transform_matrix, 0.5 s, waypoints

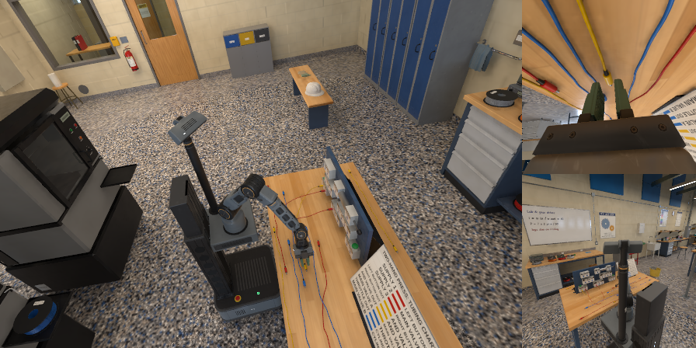R 394 -351 43, -3 -39 -92, 100 -9 0, 20. Base. Camera 216 -1064 1327, 4 76 -65, 97 -19 -15
matrix: 0.080 0.996 -0.031 0.394 0.917 -0.086 -0.390 -0.351 -0.391 0.003 -0.920 0.043; gripper: 0.020
base: 0.000 0.000 0.000

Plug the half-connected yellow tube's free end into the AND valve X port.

matrix: 0.089 0.995 -0.033 0.394 0.916 -0.095 -0.390 -0.350 -0.392 0.004 -0.920 0.016; gripper: 0.000
base: 0.000 0.000 0.001
